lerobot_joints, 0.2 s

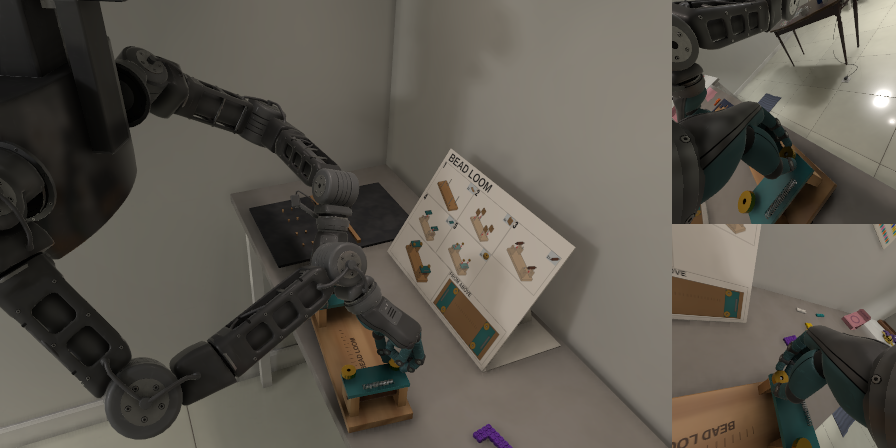R joints 38 16 -49 91 5 -87 61, 599 -77 97, 1 0 -100, 96 -26 1, 19, tips 15 29 124, 24 63 126, 6 64 125, -11 43 55. L joints 46 43 -64 107 81 -62 -38, 440 72 96, -1 1 -100, -3 100 1, 17, tips 17 -30 124, 23 -62 125, 5 -62 125, -10 -43 55. Torso joints 411. Base. Camera 586 -791 866, -11 82 -56, 99 14 0
{"right_j1.pos": 38.0, "right_j2.pos": 15.5, "right_j3.pos": -49.0, "right_j4.pos": 90.8, "right_j5.pos": 5.4, "right_j6.pos": -87.0, "right_j7.pos": 60.9, "right_grip.pos": 19, "right_thumb_x.pos": 15.4, "right_thumb_y.pos": 29.4, "right_thumb_z.pos": 124.2, "right_index_x.pos": 23.7, "right_index_y.pos": 62.6, "right_index_z.pos": 125.7, "right_middle_x.pos": 6.4, "right_middle_y.pos": 63.7, "right_middle_z.pos": 125.0, "right_ring_x.pos": -10.8, "right_ring_y.pos": 42.8, "right_ring_z.pos": 55.3, "left_j1.pos": 46.0, "left_j2.pos": 43.2, "left_j3.pos": -64.2, "left_j4.pos": 106.5, "left_j5.pos": 80.6, "left_j6.pos": -62.3, "left_j7.pos": -37.7, "left_grip.pos": 17, "left_thumb_x.pos": 16.9, "left_thumb_y.pos": -30.0, "left_thumb_z.pos": 124.1, "left_index_x.pos": 23.1, "left_index_y.pos": -61.8, "left_index_z.pos": 124.8, "left_middle_x.pos": 5.1, "left_middle_y.pos": -61.6, "left_middle_z.pos": 125.0, "left_ring_x.pos": -10.3, "left_ring_y.pos": -43.0, "left_ring_z.pos": 55.3, "t1.pos": 410.9, "forward.pos": 0.0, "left.pos": 0.0, "turn_left.pos": 0.0}

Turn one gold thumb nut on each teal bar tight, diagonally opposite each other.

{"right_j1.pos": 38.0, "right_j2.pos": 15.5, "right_j3.pos": -49.0, "right_j4.pos": 90.8, "right_j5.pos": 5.4, "right_j6.pos": -87.0, "right_j7.pos": 60.9, "right_grip.pos": 4, "right_thumb_x.pos": 17.1, "right_thumb_y.pos": 43.5, "right_thumb_z.pos": 120.2, "right_index_x.pos": 22.9, "right_index_y.pos": 54.7, "right_index_z.pos": 122.8, "right_middle_x.pos": 5.9, "right_middle_y.pos": 57.5, "right_middle_z.pos": 122.6, "right_ring_x.pos": -10.8, "right_ring_y.pos": 42.9, "right_ring_z.pos": 55.2, "left_j1.pos": 46.3, "left_j2.pos": 42.8, "left_j3.pos": -64.2, "left_j4.pos": 105.8, "left_j5.pos": 81.8, "left_j6.pos": -63.2, "left_j7.pos": -40.2, "left_grip.pos": 2, "left_thumb_x.pos": 14.0, "left_thumb_y.pos": -58.9, "left_thumb_z.pos": 112.1, "left_index_x.pos": 21.2, "left_index_y.pos": -48.6, "left_index_z.pos": 120.1, "left_middle_x.pos": 5.3, "left_middle_y.pos": -48.2, "left_middle_z.pos": 119.1, "left_ring_x.pos": -10.3, "left_ring_y.pos": -43.0, "left_ring_z.pos": 55.3, "t1.pos": 410.9, "forward.pos": 0.0, "left.pos": 0.0, "turn_left.pos": 0.0}
